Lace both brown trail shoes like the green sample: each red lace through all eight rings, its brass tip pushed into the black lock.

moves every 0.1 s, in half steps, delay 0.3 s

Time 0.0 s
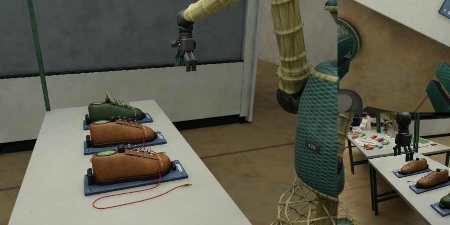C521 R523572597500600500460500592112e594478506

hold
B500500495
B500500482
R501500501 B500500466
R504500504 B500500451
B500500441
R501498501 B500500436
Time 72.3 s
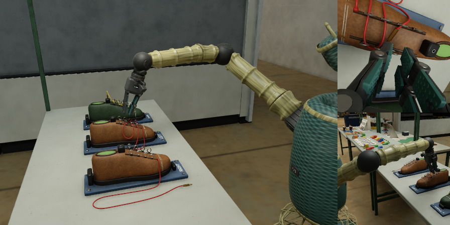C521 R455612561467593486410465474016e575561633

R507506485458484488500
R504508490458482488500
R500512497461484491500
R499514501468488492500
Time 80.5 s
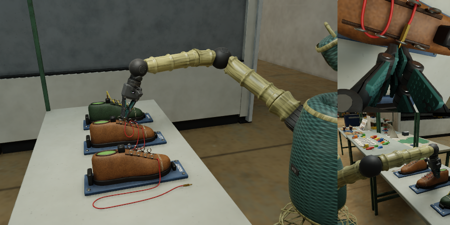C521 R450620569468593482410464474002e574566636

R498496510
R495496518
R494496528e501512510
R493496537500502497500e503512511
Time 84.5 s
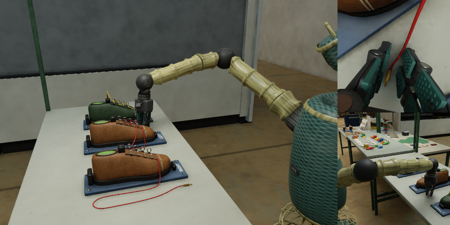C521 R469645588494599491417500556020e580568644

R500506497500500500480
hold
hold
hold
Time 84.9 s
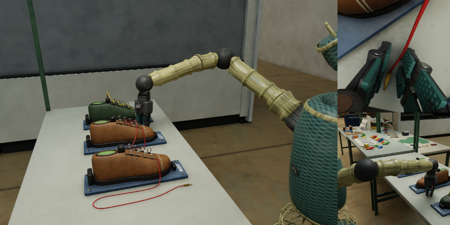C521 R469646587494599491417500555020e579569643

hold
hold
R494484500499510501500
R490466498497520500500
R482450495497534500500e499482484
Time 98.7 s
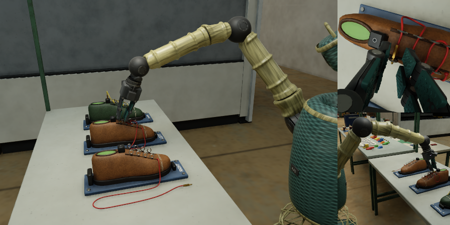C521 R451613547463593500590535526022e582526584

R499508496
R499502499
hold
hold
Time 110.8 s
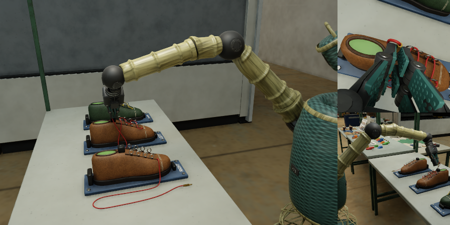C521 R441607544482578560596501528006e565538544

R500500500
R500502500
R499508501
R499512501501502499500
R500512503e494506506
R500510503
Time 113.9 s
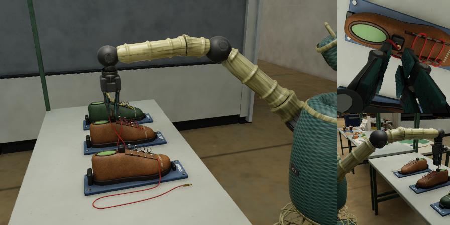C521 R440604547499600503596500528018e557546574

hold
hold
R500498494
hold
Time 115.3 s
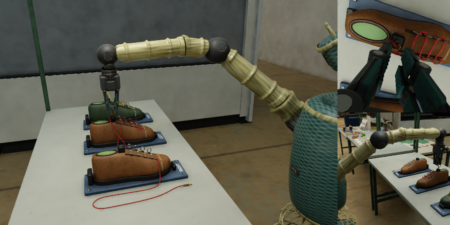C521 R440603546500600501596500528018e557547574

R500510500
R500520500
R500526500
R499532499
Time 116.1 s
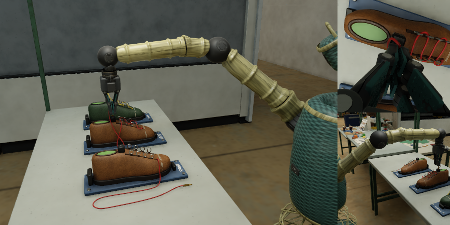C521 R440605546499600501596501528002e557547574

hold
R498522504e495510515
R498512504
R498504504
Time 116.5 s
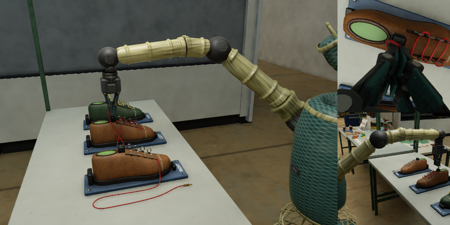C521 R440606546498600502596501528002e557547574

R500500503
R499500501
R499498499
hold
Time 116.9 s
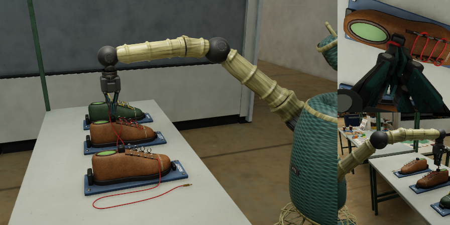C521 R440605546499600501596501528002e557547575

hold
hold
R500496500
hold
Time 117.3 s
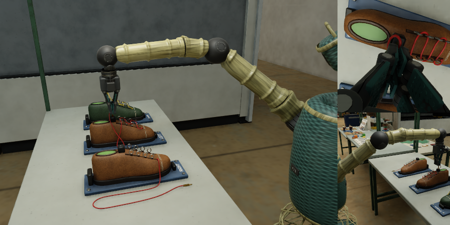C521 R440605546500600501596500527002e557548575

R500496500
hold
hold
hold
R501496499
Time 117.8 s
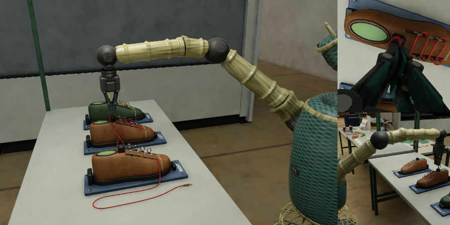C521 R440605546500600500596500528002e556548575

R503494500
hold
hold
R501494499501500501524
hold
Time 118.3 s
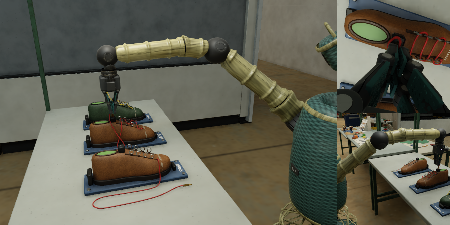C521 R440605546500600500596500528002e557547575

R503496500500500500500
hold
R500502500
hold
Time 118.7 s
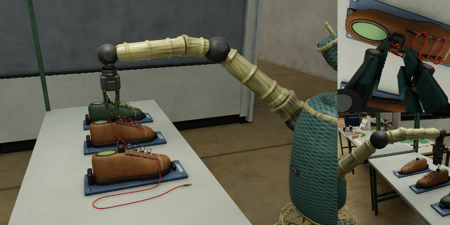C521 R440603546499600500596501528026e557547575

hold
hold
hold
hold
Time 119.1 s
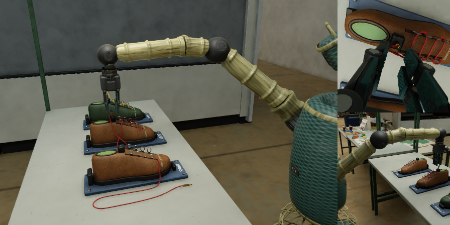C521 R440604546500600500596500528026e557547575

hold
R500502500
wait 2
R500500500
hold
R500496500
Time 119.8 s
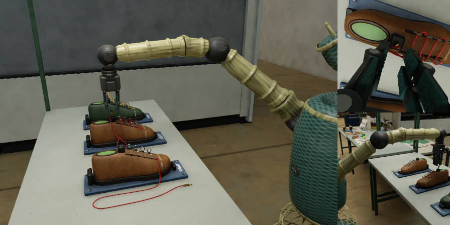C521 R440604547500600500596500528026e557547575

R501478499
R503460494500498500500
R516464479501490501500
R532478461503480500500
R549484445503470500500e532466502
R558484431501464501500e538460505
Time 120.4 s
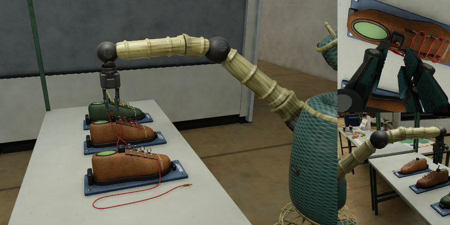C521 R440600546500600500596500528026e557547574

R564488425501464501500e540460501
R566494424503464500500e535464497
R566502424503462500500e533468497
R564506425501464501500e530472496
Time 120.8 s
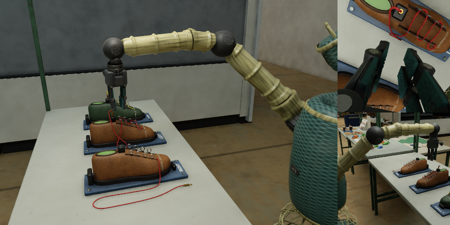C521 R450596535498600502588501548026e564539574

R566510424501464501500e527476496
R564514425500464500500e521480496
R563520427500464500500e517484495
R563524427501464501500e514486495
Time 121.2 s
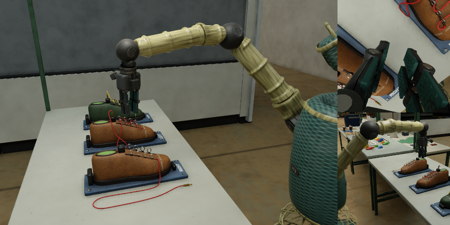C521 R464596518496600503571500570026e572531573

R563530427501464501500e510490493
R560534429501464501500e507492493
R558538431499464501500e503496492
R558542431499462501500e500500492
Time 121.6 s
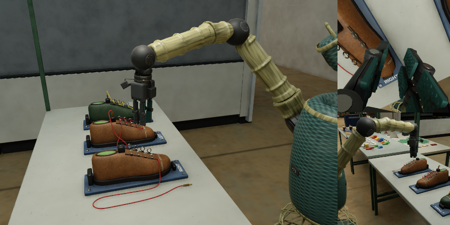C521 R479600502494600504548500588026e577527572

R557548435500462503500e496504490
R554552438500462503500e490506490
R550558442499460501500e485510490
R545564446499460501500e479516490
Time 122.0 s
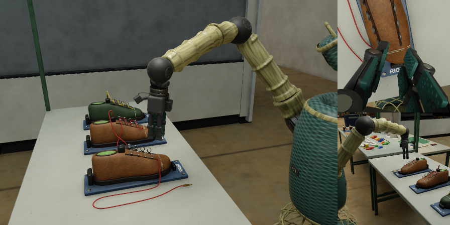C521 R492609486491600502522500598026e578526570

R541572453499464501500e475520488
R536578460499470501500e475520485
R528576471500484500500e476518481
R515570483500496500500e481516480
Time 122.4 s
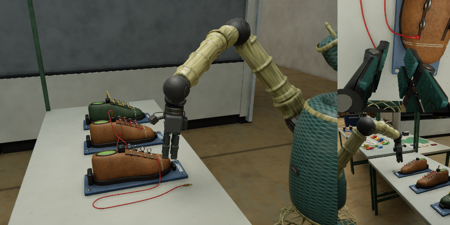C521 R503622473489599499491500600026e575528567

R507552493e486512488
R504534499
R501516499
hold
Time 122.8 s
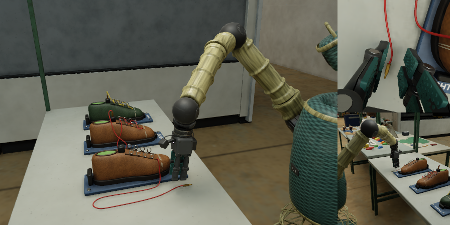C521 R509638466489599498478499597026e570532562

hold
hold
R499506501500498500500
R497512500
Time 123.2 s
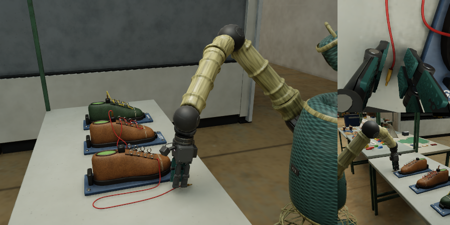C521 R510643466489599498478500598026e569533561

R497516500500498503500
R497516500
R499510501
R499508501500500500490
R499508501500500500474
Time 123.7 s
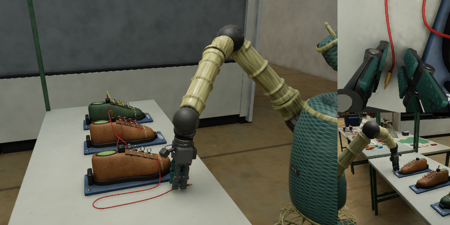C521 R509646466488599497477500597026e568533561

hold
hold
hold
hold
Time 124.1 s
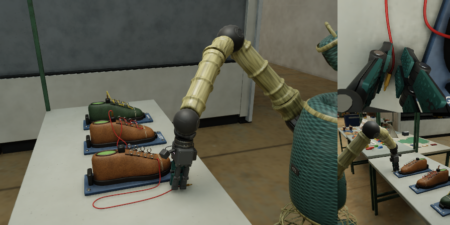C521 R509646466488599497476500597007e568534561

R500484500
R500458500e511490512
R501430499500496500500e516486520
R500416497500490500500e518484519
R497412494503486500500e517486517
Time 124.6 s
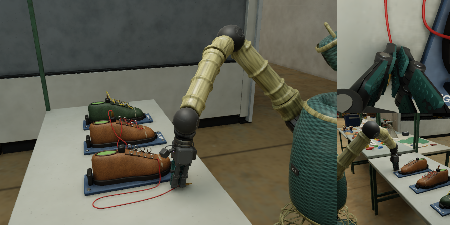C521 R509644466488599497476500597006e568533561

R493416496503484500500e511492514
R478430494504476502500e498502510
R461450491504468502500
R442490494504464502500
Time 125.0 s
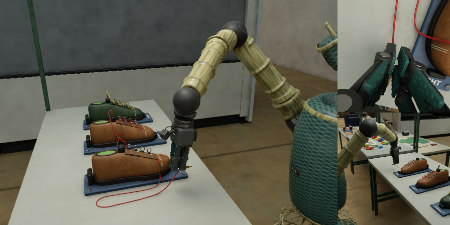C521 R509626465487599497468499595006e572530565

R433522503503466503500
R439532511503472503500
R456522517503480503500e473532512
R477510511500490503500e484518512
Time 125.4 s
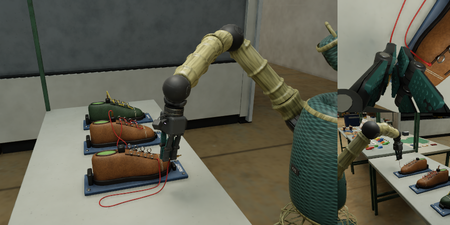C521 R501617464487599497450496586006e569533566

hold
hold
hold
hold
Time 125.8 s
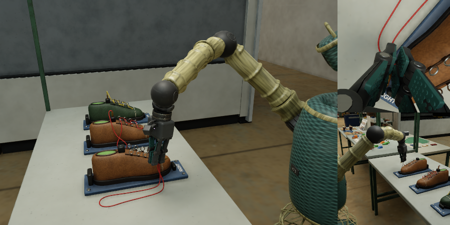C521 R491622467486599496437494577006e562540567

hold
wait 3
R493502496504480502500
R489504491507460504500
R488506490508450506500
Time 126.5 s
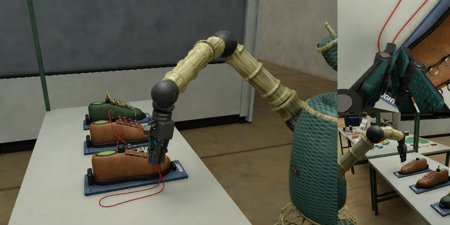C521 R491622467486599496437494577006e562540568

R489504491508444509500e481524509
R492504494507440510500e481524518
R497506497507440510500e487520521
R504502499505440511500
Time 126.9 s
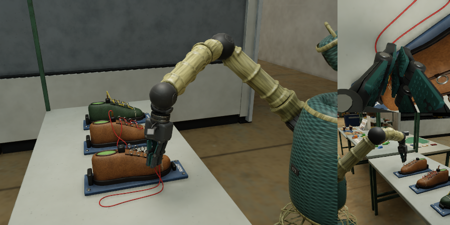C521 R488623465484599497417488554006e560542567

R508502500505440511500
R510502504504444510500e492518541
R513502507501450510500
R510500507500462506500
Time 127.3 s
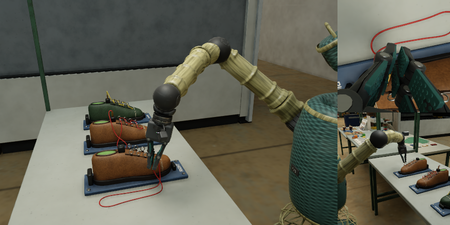C521 R488624465478597493403479510006e557547572

R508500506500474503500
R503502509500486503500
R498500516
R497496517
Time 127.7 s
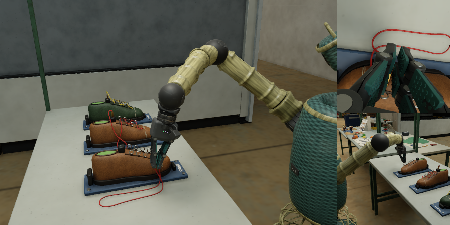C521 R490624466475596486407473477006e556550580

R495498513
hold
R500500500
hold
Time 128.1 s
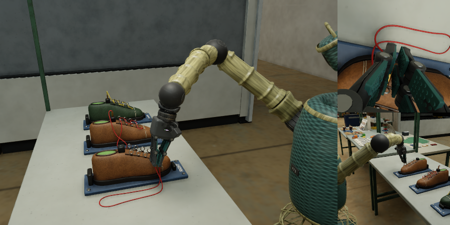C521 R490624469475596485408472473006e556551584

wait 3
R501498501
R501498504
R497498517500498500500e498508516
R494498525500496500500e498512527
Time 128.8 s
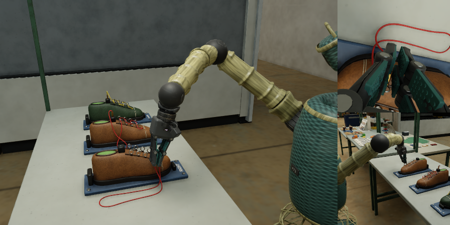C521 R490624469475596485408472473006e556551585

R492500524500496500500
R497500514501496499500
hold
R500502503500500500510
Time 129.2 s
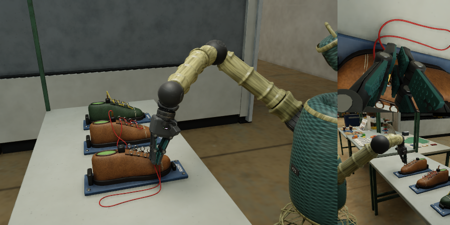C521 R489624473475596485408472472006e556552588

R498502504500500500506
hold
hold
R500498503
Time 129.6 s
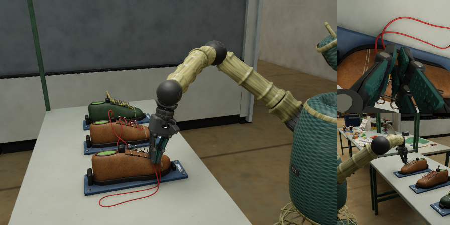C521 R489624474476596484409472470006e556552589

R503486503
R508474503499500501504
R508470509490498498500
R505476514479494492500
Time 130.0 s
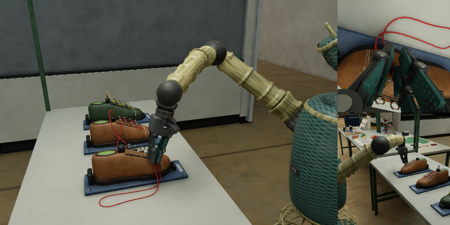C521 R489624474476596484409472470012e556552589

R498488518469492488500
R497490520465492489500e491566583
R498492521462492489500
R495500521462490489500
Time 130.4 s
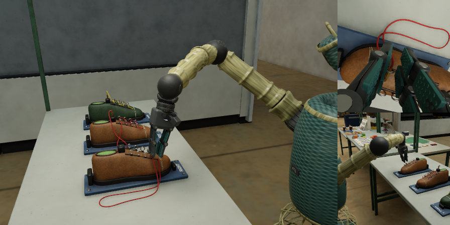C521 R490619476478595477409472470016e558554596

R494506520462490489500
R494510517464492488500
R494514511472494491500
R494516508485496495500
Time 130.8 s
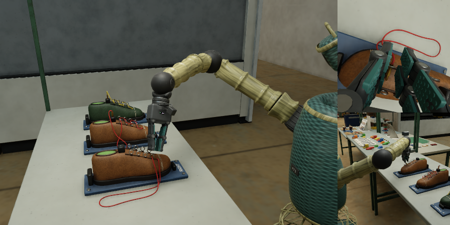C521 R489617481489586450408472472016e556569613

R499510501493498498500
hold
hold
hold
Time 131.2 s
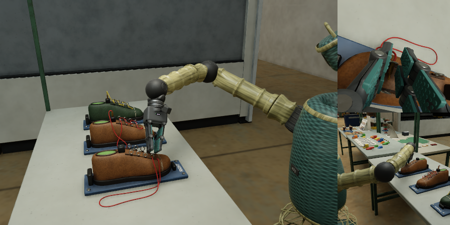C521 R488620484497575434408472473016e555582623

R500500497
hold
R499500496
R500500497
hold
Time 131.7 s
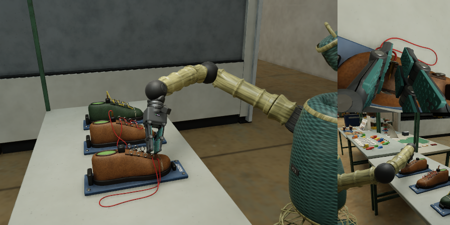C521 R488620484497574433408472473016e555583623

hold
R496502498
R494506497
R494512497
R496512498e493514498
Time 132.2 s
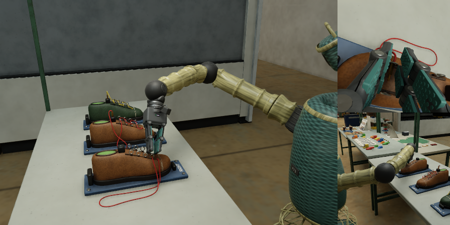C521 R488621483497574433408472473016e554583623

R499506499e494514500
Re499506501
hold
hold
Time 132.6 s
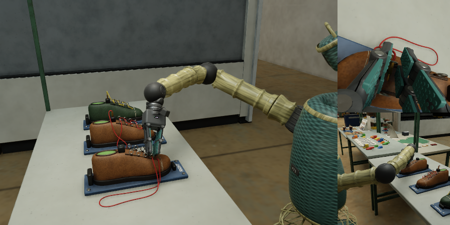C521 R487623483497574433408472473016e553585622

R499502499499498499484
hold
R500502500500500500500
hold
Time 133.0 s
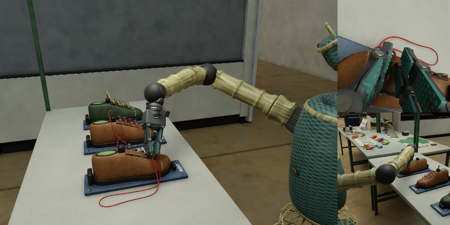C521 R487623483497574433408472473016e553585623

R500500500503502500500
R500496506514504503500
R498492510527508508500
R498496510532510511500
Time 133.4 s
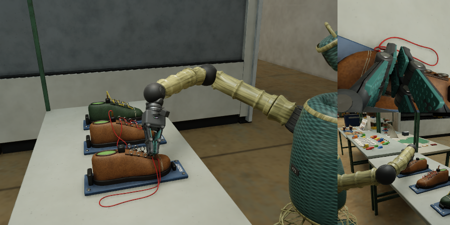C521 R487623483497574433408472473006e553586623

R497504508532510511500
R496506507521506505500
R498502504
R499502501
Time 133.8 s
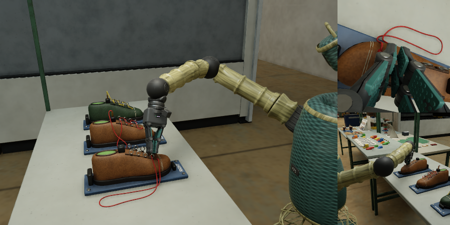C521 R486623485489585448408472473005e555575618

R500500500500500500510
R500502500500500500506
hold
hold
